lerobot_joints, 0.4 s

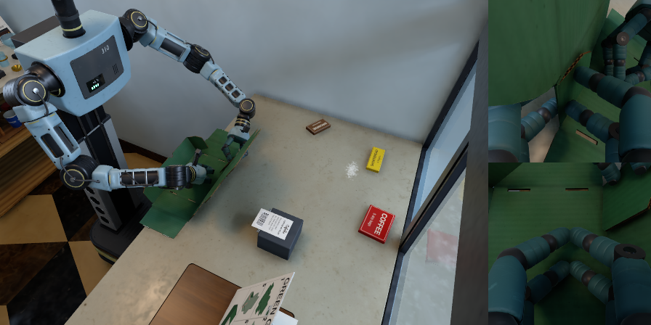R joints 26 12 -33 76 67 -71 21, 481 26 29, -1 74 -67, 100 1 0, 0, tips 19 -6 130, 19 7 131, -19 7 129, -19 -7 129. L joints 42 36 -59 61 127 -57 23, 543 115 45, 14 -88 -45, -83 -35 44, 5, tips 18 11 128, 19 -11 129, -19 -14 130, -19 3 125. Torso joints 794. Base. Camera 1007 -689 1024, -31 61 -73, 89 46 0
{"right_j1.pos": 25.7, "right_j2.pos": 11.6, "right_j3.pos": -33.4, "right_j4.pos": 76.3, "right_j5.pos": 66.9, "right_j6.pos": -71.4, "right_j7.pos": 21.3, "right_grip.pos": 0, "right_thumb_x.pos": 18.5, "right_thumb_y.pos": -6.1, "right_thumb_z.pos": 130.4, "right_index_x.pos": 18.6, "right_index_y.pos": 6.9, "right_index_z.pos": 130.6, "right_middle_x.pos": -18.6, "right_middle_y.pos": 6.6, "right_middle_z.pos": 128.7, "right_ring_x.pos": -18.6, "right_ring_y.pos": -6.6, "right_ring_z.pos": 128.7, "left_j1.pos": 42.2, "left_j2.pos": 36.4, "left_j3.pos": -59.5, "left_j4.pos": 60.8, "left_j5.pos": 127.4, "left_j6.pos": -56.7, "left_j7.pos": 23.4, "left_grip.pos": 5, "left_thumb_x.pos": 18.1, "left_thumb_y.pos": 10.7, "left_thumb_z.pos": 128.0, "left_index_x.pos": 18.6, "left_index_y.pos": -10.6, "left_index_z.pos": 128.7, "left_middle_x.pos": -18.6, "left_middle_y.pos": -14.3, "left_middle_z.pos": 130.1, "left_ring_x.pos": -18.6, "left_ring_y.pos": 2.8, "left_ring_z.pos": 125.0, "t1.pos": 793.6, "forward.pos": 0.0, "left.pos": 0.0, "turn_left.pos": 0.0}

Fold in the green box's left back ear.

{"right_j1.pos": 25.7, "right_j2.pos": 11.0, "right_j3.pos": -33.6, "right_j4.pos": 74.4, "right_j5.pos": 66.9, "right_j6.pos": -70.8, "right_j7.pos": 20.0, "right_grip.pos": 0, "right_thumb_x.pos": 18.5, "right_thumb_y.pos": -4.9, "right_thumb_z.pos": 129.4, "right_index_x.pos": 18.6, "right_index_y.pos": 3.2, "right_index_z.pos": 129.2, "right_middle_x.pos": -18.6, "right_middle_y.pos": 5.4, "right_middle_z.pos": 129.1, "right_ring_x.pos": -18.6, "right_ring_y.pos": -5.1, "right_ring_z.pos": 129.1, "left_j1.pos": 41.4, "left_j2.pos": 37.5, "left_j3.pos": -58.1, "left_j4.pos": 60.4, "left_j5.pos": 127.9, "left_j6.pos": -57.9, "left_j7.pos": 21.1, "left_grip.pos": 60, "left_thumb_x.pos": 18.1, "left_thumb_y.pos": 46.7, "left_thumb_z.pos": 130.0, "left_index_x.pos": 18.6, "left_index_y.pos": -45.3, "left_index_z.pos": 129.7, "left_middle_x.pos": -18.6, "left_middle_y.pos": -44.7, "left_middle_z.pos": 130.1, "left_ring_x.pos": -18.6, "left_ring_y.pos": 36.8, "left_ring_z.pos": 130.7, "t1.pos": 792.8, "forward.pos": 0.1, "left.pos": 0.0, "turn_left.pos": 0.0}
